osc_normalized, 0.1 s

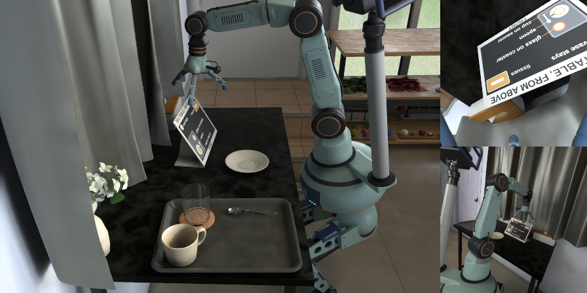R 413 -202 196, 7 -4 -100, 100 3 7, 142, tips 0 -108 127, 94 54 130, -95 55 129. Base. Camera 781 1095 725, -29 -83 -49, -94 34 -3

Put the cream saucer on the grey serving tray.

[-0.056, 0.136, 0.000, 0.004, 0.006, -0.011, -1.00, 0.000, 0.000, 0.000, 0.000, 0.000, 0.000, 0.000, 0.000, 0.000, 0.000, 0.000, 0.000]
